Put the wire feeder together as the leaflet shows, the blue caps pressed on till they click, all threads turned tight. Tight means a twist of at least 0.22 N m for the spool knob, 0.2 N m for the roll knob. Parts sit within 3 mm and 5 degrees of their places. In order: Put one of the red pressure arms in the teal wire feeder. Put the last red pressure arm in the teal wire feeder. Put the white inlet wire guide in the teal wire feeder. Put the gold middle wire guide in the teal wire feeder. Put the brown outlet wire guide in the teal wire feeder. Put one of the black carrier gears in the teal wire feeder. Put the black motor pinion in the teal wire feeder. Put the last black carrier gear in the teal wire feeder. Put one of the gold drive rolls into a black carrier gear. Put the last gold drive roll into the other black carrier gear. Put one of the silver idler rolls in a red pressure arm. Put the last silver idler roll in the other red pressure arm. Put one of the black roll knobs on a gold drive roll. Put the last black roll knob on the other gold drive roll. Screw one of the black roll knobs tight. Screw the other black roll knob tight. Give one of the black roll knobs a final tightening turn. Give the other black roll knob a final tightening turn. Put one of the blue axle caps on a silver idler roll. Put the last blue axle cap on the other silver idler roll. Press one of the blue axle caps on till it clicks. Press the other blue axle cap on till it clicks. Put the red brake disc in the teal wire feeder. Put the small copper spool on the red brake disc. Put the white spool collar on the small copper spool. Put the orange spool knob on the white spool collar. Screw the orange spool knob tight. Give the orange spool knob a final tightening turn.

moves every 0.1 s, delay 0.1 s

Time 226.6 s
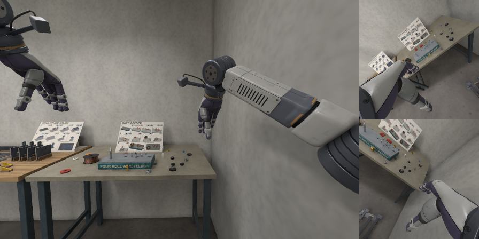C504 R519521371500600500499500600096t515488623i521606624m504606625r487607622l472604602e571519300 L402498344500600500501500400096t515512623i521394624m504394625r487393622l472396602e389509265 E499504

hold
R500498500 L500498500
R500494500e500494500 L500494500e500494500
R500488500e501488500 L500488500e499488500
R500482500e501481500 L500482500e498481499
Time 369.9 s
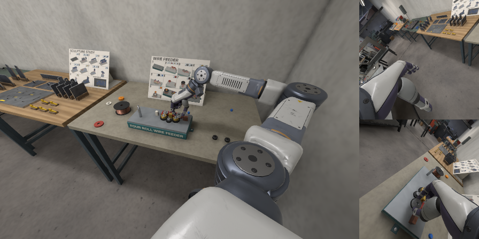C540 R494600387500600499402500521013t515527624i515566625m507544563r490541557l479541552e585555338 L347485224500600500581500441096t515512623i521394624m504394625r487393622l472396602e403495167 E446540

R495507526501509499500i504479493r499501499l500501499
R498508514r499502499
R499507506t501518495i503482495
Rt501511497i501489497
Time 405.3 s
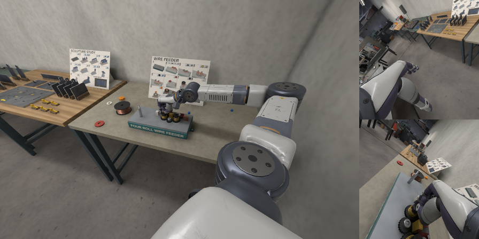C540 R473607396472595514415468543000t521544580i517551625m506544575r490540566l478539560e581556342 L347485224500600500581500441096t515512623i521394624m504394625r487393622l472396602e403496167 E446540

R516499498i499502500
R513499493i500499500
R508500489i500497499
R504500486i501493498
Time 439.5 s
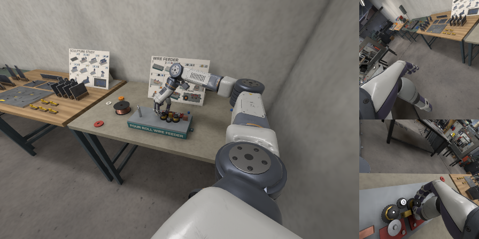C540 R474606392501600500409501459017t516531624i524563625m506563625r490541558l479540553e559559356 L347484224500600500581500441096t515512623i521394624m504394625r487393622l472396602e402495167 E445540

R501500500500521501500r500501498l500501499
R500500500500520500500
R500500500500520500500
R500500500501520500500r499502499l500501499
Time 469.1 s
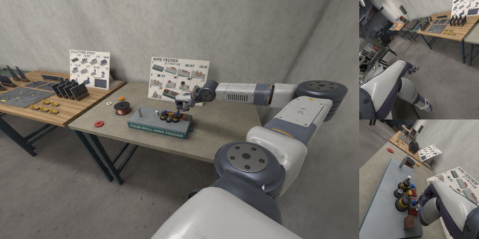C540 R495605396479597516423474558000t521544581i517549625m506544574r490540567l478539559e591550331 L347484224500600501581500441096t515512623i521394624m504394625r487393622l472396602e402496168 E445540

hold
R499504501
hold
hold
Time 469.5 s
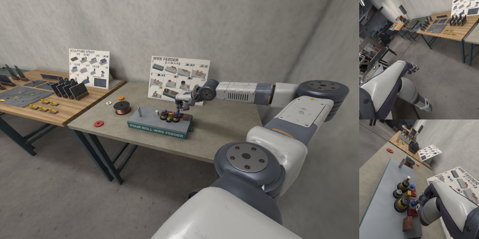C540 R495604395479596516423474558000t521544581i517547624m506544574r490540567l478539559e592550330 L347484224500600500581500441096t515512623i521394624m504394625r487393622l472396602e402495168 E446540

R496494502
R489486504499500498500
R474482509499499498500i500501500
R462487511499499497500i500499500
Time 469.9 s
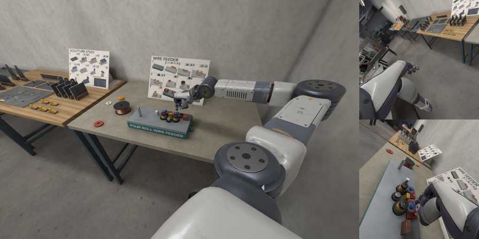C540 R493601396480597515423475558000t521544581i517550625m506544574r490540567l478539559e591550330 L347484224500600500581500441096t515512623i521394624m504394625r487393622l472396602e402495167 E446540

R461496511i500499500
R470504509i500499500 L499501501
R484508505500500499500
R493508502
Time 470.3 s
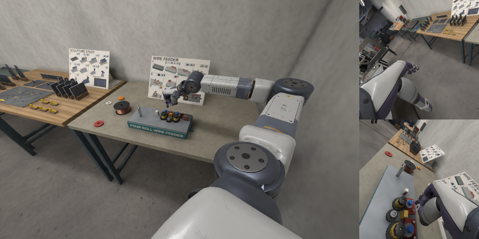C540 R480600400482598513422478558000t521544581i517548625m506544574r490540567l478539559e582553341 L347484224500600500581500441096t515512623i521394624m504394625r487393622l472396602e403495167 E446540

R498505501500500500500
R499502500
hold
hold
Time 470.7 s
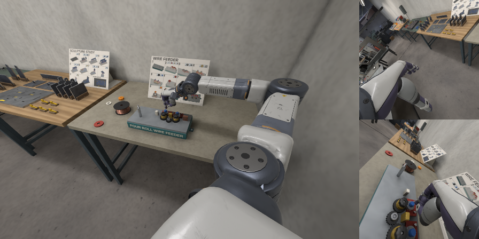C540 R478602400483598513421478558000t521544581i517548625m506544574r490540567l478539559e579554343 L347484224500600500581500441096t515512623i521394624m504394625r487393622l472396602e403495167 E445540

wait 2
R501502499
R501505498
R500506497500500501500
R500506498
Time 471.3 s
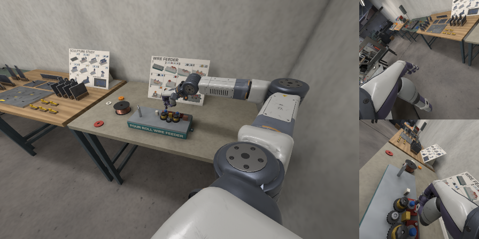C540 R479603400483598513421478558000t521544581i517548625m506544574r490540567l478539559e580553343 L347484224500600500581500441096t515512623i521394624m504394625r487393622l472396602e403495167 E445540

R500506499
R500507500
R500508500
R500510500
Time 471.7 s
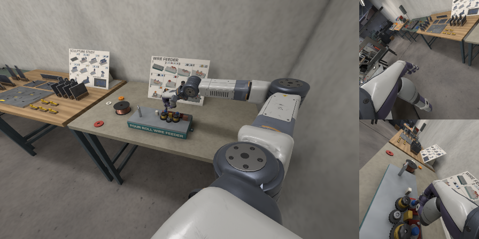C540 R478604400481597514422476558000t521544581i517548625m506544574r490540567l478539559e580553343 L347484224500600500581500441096t515512623i521394624m504394625r487393622l472396602e402495167 E445540

R500513500
R500515500
R500517500
R500520500
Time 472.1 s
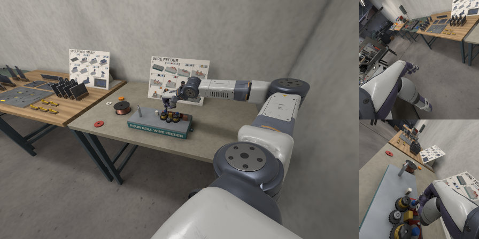C540 R478604400480597515422475558000t521544581i517548625m506544574r490540567l478539559e580553343 L347484224500600500581500441096t515512623i521394624m504394625r487393622l472396602e402496168 E445540

R500522500
R500524500
R500526500
R500528501
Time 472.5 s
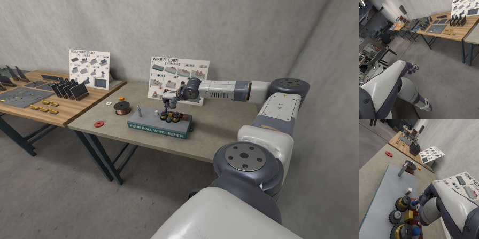C540 R478605401479596516422474557000t521544581i517548625m506544574r490540567l478539559e580553344 L347484224500600500581500441096t515512623i521394624m504394625r487393622l472396602e402496168 E445540

R500530501497500496500
R498504504499500499500
hold
hold
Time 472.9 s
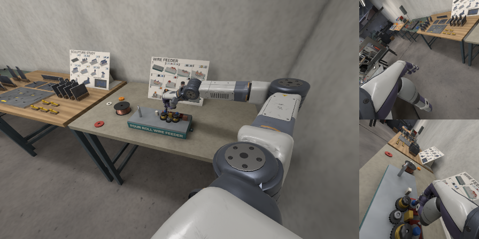C540 R478605401479596516423473558000t521544581i517549625m506544574r490540567l478539559e580553344 L347484224500600501581500441096t515512623i521394624m504394625r487393622l472396602e402496168 E445540

R500504501
hold
Ri499504501
R499499503499502499500
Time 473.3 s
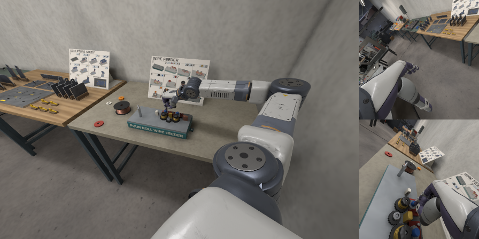C540 R478604400479596516423474557000t521544580i517546624m506544574r490540567l478539559e580553343 L347484224500600500581500441096t515512623i521394624m504394625r487393622l472396602e402495168 E445540

R499490505499505498500
R500483511496512496500
R500482519493522492500i500502501
R500487526490528491500
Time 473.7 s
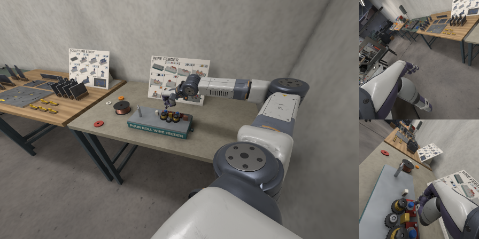C540 R478600403484598514428479566000t521544580i517546624m506544574r490540567l478539559e577554345 L347484224500600500581500441096t515512623i521394624m504394625r487393622l472396602e402495167 E446540

R500493530489531491500
R501498529490527492500
R501502524492520494500
R502504517495512497500
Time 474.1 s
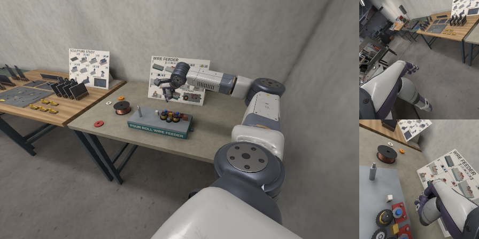C540 R479598413498600503457497590000t521544580i518548625m506544574r490540567l478539559e565558353 L347484224500600500581500441096t515512623i521394624m504394625r487393622l472396602e403495167 E446540

R502505511
R501506507
R500506504
hold
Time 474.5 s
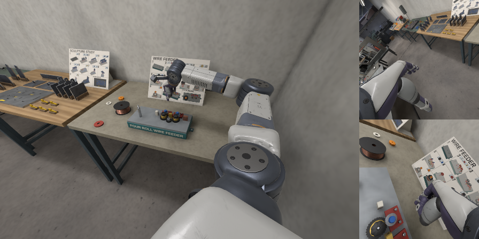C540 R480600417500600500463500593000t521544580i518548625m506544574r490540567l478539559e562559355 L347484224500600500581500441096t515512623i521394624m504394625r487393622l472396602e402495167 E445540

R500502500
hold
hold
hold
R500500500
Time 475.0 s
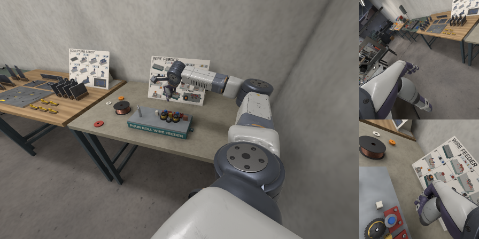C540 R480601417500600500463500593000t521544580i518548625m506544574r490540567l478539559e562559355 L347484224500600500581500441096t515512623i521394624m504394625r487393622l472396602e402495167 E445540

B500500507
B500500520
B500500536
B500500549
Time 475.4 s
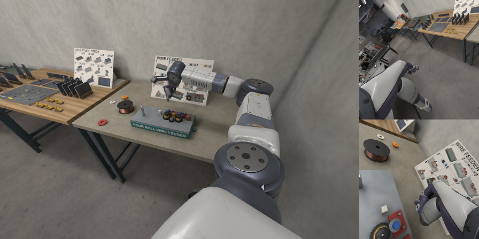C540 R480601417500600500463500593000t521544580i518548625m506544574r490540567l478539559e562559354 L347484224500600500581500441096t515512623i521394624m504394625r487393622l472396602e402495167 E445540

B500500560
B500500568
B500500573
B500500575
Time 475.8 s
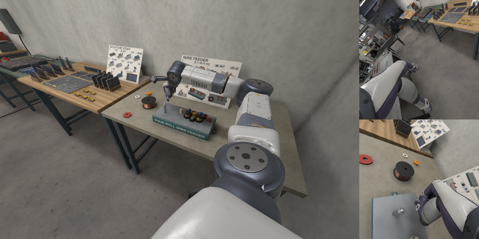C540 R480601417500600500463500593000t521544580i518548625m506544574r490540567l478539559e562559354 L347484224500600500581500441096t515512623i521394624m504394625r487393622l472396602e402495167 E445540

B500500574
B500500569
B500500562
B500500552
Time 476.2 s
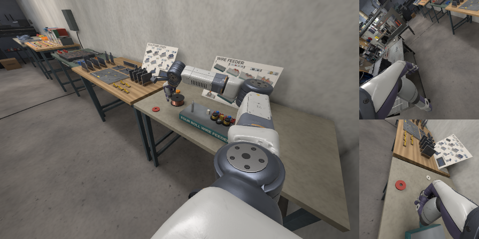C540 R480601418500600500463500593000t521544580i518548625m506544574r490540567l478539559e562559355 L347484224500600500581500441096t515512623i521394624m504394625r487393622l472396602e403495167 E446540

B500500539
B500500525
hold
hold
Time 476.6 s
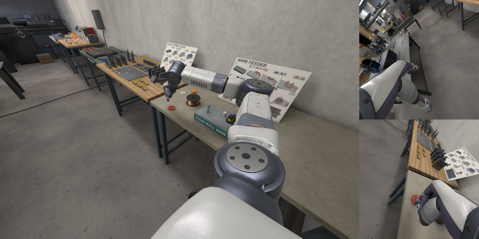C540 R480601418500600500463500593000t521544580i518548625m506544574r490540567l478539559e562559355 L347484224500600500581500441096t515512623i521394624m504394625r487393622l472396602e403495167 E446540

hold
R502504511500508500500 B500500501
R504508523500518500500
R505514533500529500500
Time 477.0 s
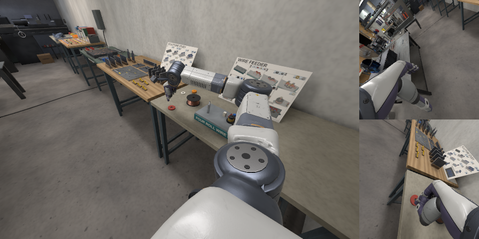C540 R481602422500600500473500596000t521544580i518548625m506544574r490540567l478539559e559560356 L347484224500600500581500441096t515512623i521394624m504394625r487393622l472396602e402495167 E445540

R506519536500535500500
R506522531500532500500
R505522523501525500500
R503518514501514499500
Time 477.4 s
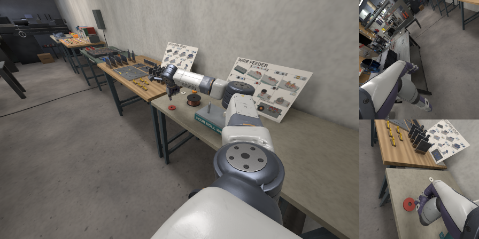C540 R483610433499600500514501599000t521544580i518548625m506544574r490540567l478539559e548564360 L347484224500600500581500441096t515512623i521394624m504394625r487393622l472396602e403495167 E446540

R502513507500506499500
R501509503
R500506501
R500503500
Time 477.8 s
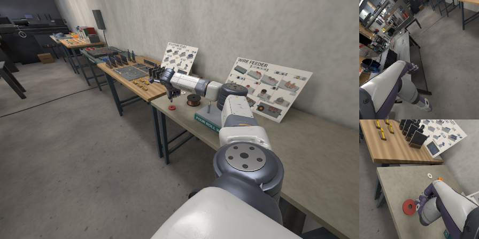C540 R484614435500600499519501598000t521544580i518548625m506544574r490540567l478539559e546565360 L347484224500600500581500441096t515512623i521394624m504394625r487393622l472396602e402495167 E445540

R500501500
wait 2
Rt500500502i499503501m500500501
Rt499498518i499517504m500501512
Rt497481538i501537504m499512533
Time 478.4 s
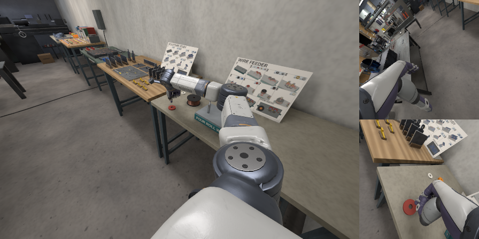C540 R484614435500600500519500598000t521544582i517550625m506544575r490540567l478539559e546565360 L347484224500600500581500441096t515512623i521394624m504394625r487393622l472396602e402495167 E445540

Rt495458540i505545500m499541546
Rt495448523i505540495m501555535l501500500
Ri506524495m502549516
Rt499481497m501527502
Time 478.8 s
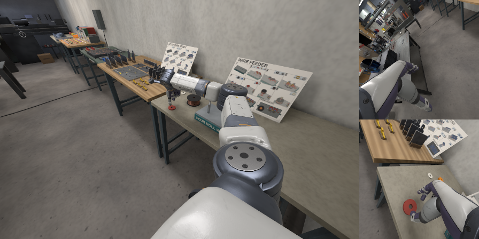C540 R484614435500600500519500598079t516499625i521597627m506589625r490540567l478539559e546565360 L347484224500600500581500441096t515512623i521394624m504394625r487393622l472396602e402495167 E445540

Rt500494498i502506498
hold
hold
hold
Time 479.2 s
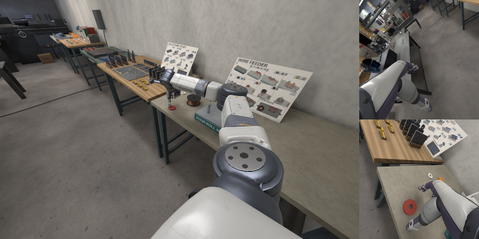C540 R484614435500600500519500598096t515488623i524603625m506607625r490540566l479539559e546565360 L347484224500600500581500441096t515512623i521394624m504394625r487393622l472396602e402495167 E445540

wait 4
R500504499t500514501i500493500m500491500
R500508498t500518501i500490500m500487500
R500511498501501500500t500516501i500490500m500487500
R500511499t500507500i500490499m500487500
R500512499t500503500i501500500m500499500
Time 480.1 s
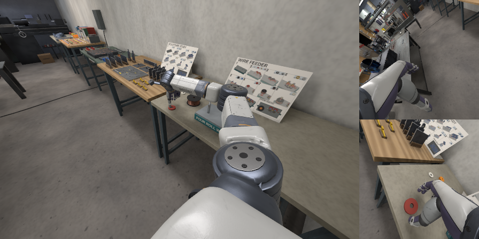C540 R484617435500600500520500598072t515505624i523592626m506593625r490540566l479539559e546566360 L347484224500600500581500441096t515512623i521394624m504394625r487393622l472396602e402495167 E445540

R499511499t500508500i500498500m500498500r500500498l500500499
R500511499t500502500i500499500m500499500r500500499l501500500
R500511499t500505500i500495500m500495500r500500499
R500511500t500499500m500496500r500500501l500500501
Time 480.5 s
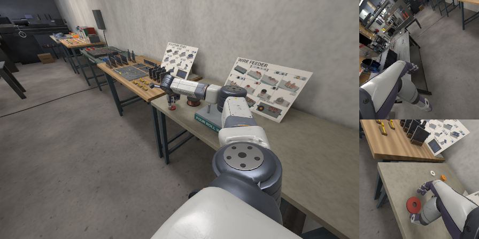C540 R483622434500600500520500598063t515510624i524588625m506589625r490540565l479539559e546567360 L347484224500600500581500441096t515512623i521394624m504394625r487393622l472396602e402495167 E445540

R500509500t500502500i500499500m500499500
Rt500498500i500498500m500498500
R500502500
hold
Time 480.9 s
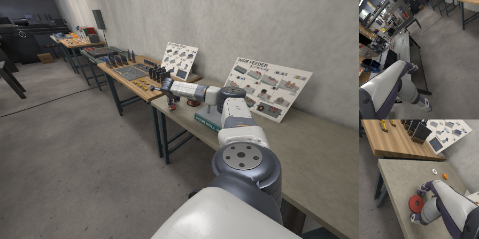C540 R483624434500600500520500598059t515510624i524585626m506585625r490540566l478539560e546568360 L347484224500600500581500441096t515512623i521394624m504394625r487393622l472396602e402495167 E445540

hold
Rt500498500
Rt500505500i500495500m500495500
hold
Ri500495500m500495500
Rt500504500i500495500m500495500
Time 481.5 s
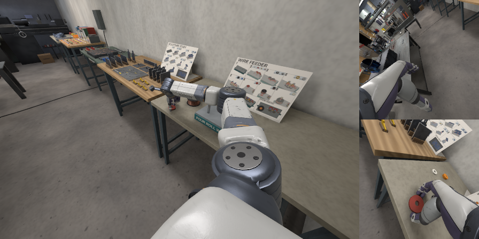C540 R483624434500600500520500598052t515514624i524580626m506580625r490540566l478539560e546568360 L347484224500600500581500441096t515512623i521394624m504394625r487393622l472396602e402495167 E445540

Rt500504500i500495500m500495500
Rt500504500i500495500m500495500
Rt500499500i500494500m500501500
Rt500503500i500499500m500499500
Rt500508499i499497499m500497499r500500498l501500498
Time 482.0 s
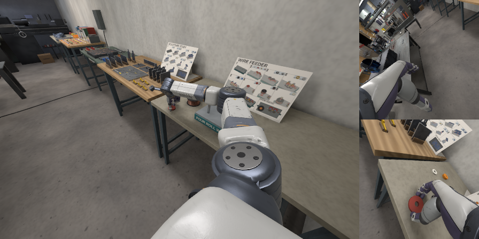C540 R483624434500600501520499598048t515514624i524576626m506577625r490540566l478539560e546568360 L347484224500600500581500441096t515512623i521394624m504394625r487393622l472396602e402495167 E445540

Rt501514499i499496499m500494499r500500497
R501499500i499494499r500500497l501500497
R502488500t501513498m500494499r500500497
R504474498500501500500i499493499m500493498r500500497l501500497
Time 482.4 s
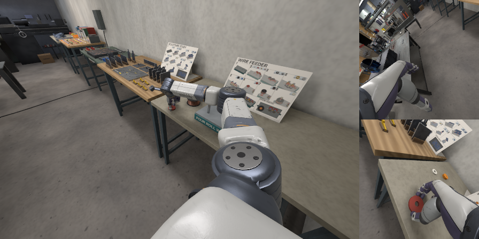C540 R484624434500600500520500598045t515516625i524576625m506576625r490540563l479539557e546568360 L347484224500600500581500441096t515512623i521394624m504394625r487393622l472396602e403495167 E445540

R514458493500503501500r500500497
R526449485500504500500r500500497l500500498
R541449479500505500500m500494499r500500497l500500498
R549454474500505500500
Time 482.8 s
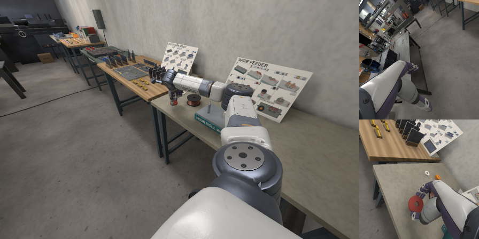C540 R490608430500600501524499597045t515516624i523575625m506576625r490540560l479539554e556562357 L347484224500600500581500441096t515512623i521394624m504394625r487393622l472396602e403495167 E446540

R556462471499506500500t500513498i500494499r500501498l500501498
R559468469499506500500
R560475468499506500500e551483467
R561479467499506500500r499501499l500501499
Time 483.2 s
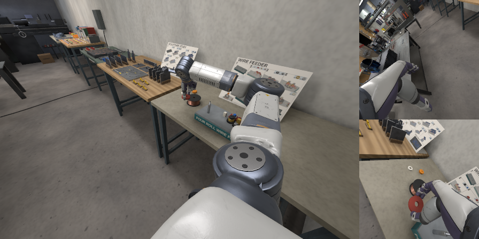C540 R512593419500600501531499595045t515516624i524575625m506576625r491541558l479540552e575554346 L347484224500600500581500441096t515512623i521394624m504394625r487393622l472396602e402495167 E445540

R557486469499505500500
R552492472499504500500
R539498479r500502499l500501499
R526503486
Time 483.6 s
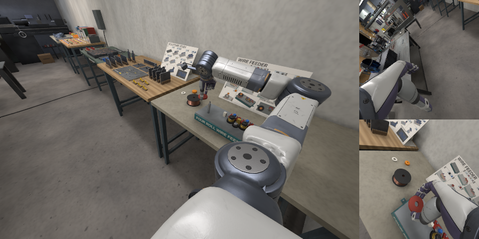C540 R531588408500600500537500593045t515516624i524575625m506576625r490541557l478541551e588550334 L347484224500600500581500441096t515512623i521394624m504394625r487393622l472396602e402495167 E445540

R514506493
R507507497
R503505499500501499500
R501502500
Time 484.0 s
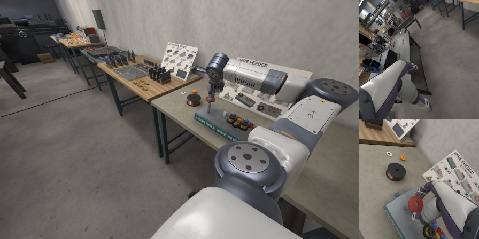C540 R538590404500600500537500593045t515516624i524575625m506576625r490543556l478542551e593548327 L347484224500600500581500441096t515512623i521394624m504394625r487393622l472396602e403495167 E445540

hold
hold
hold
R500501500
R500502501499500500500
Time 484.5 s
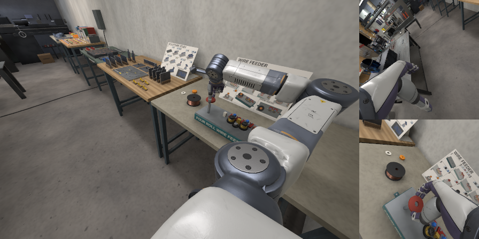C540 R539590404500600500538500592045t515516624i524575625m506576625r490543556l478542551e593548327 L347484224500600500581500441096t515512623i521394624m504394625r487393622l472396602e402495167 E445540

R500504501
R500505501
R500506500
R500506500
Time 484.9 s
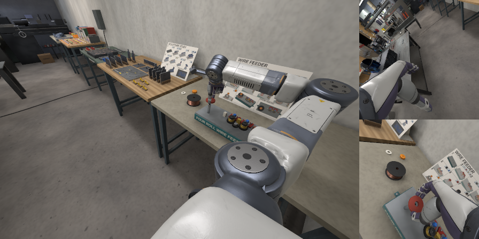C540 R539592405500600499538501592045t515516624i524575625m506576625r490543556l478542551e593548327 L347484224500600500581500441096t515512623i521394624m504394625r487393622l472396602e403495167 E445540

R500506500
R500506500t502513498i499494499
R500506500
R500506500
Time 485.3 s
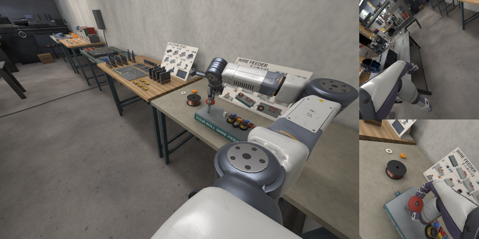C540 R539595405500600499538501592045t515516624i524575625m506576625r490543556l478542551e593548327 L347484224500600500581500441096t515512623i521394624m504394625r487393622l472396602e402495167 E445540

R500506500e501505500
R500506500e501505500
R500506500e500502500
R500507500
